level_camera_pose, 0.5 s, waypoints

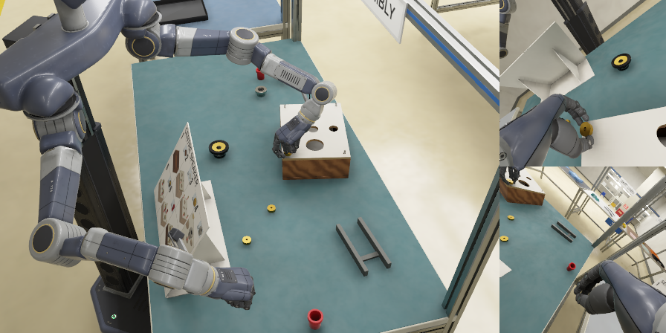R -81 951 573, 0 100 0, 94 0 34, 0, tips 15 43 124, 24 50 125, 6 51 125, -10 41 60, -21 41 55. L 66 1077 1188, 0 100 0, 94 0 35, 26, tips 16 -25 125, 24 -67 126, 7 -65 125, -10 -43 56, -22 -42 51. Base. Camera 2012, -4 69 72, 100 5 0
R480738393500600500594500534000t500500500i500500500m500500500r500500500l500500500 L516769547500600500594500535026t500500500i500500500m500500500r500500500l500500500 B500500500

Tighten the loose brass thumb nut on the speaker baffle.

Rt500503499i498497499m500498499 L517769548500600500516500599028t499500500i500499500m500498500r500502506l501502505
